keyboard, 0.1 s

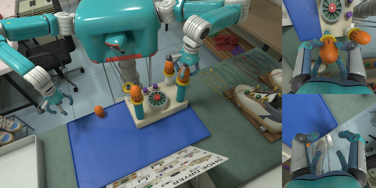R -440 667 448, 1 100 -1, -55 1 84, 66, tips 0 -40 123, 40 0 123, 0 40 123, -39 0 123. L 138 559 530, -8 100 4, -88 -9 46, 41, tips 0 27 122, 27 0 122, 0 -28 122, -27 0 122. Base. Camera 1631, -7 80 60, 100 9 0

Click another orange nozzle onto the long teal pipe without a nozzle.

L> f2 x15
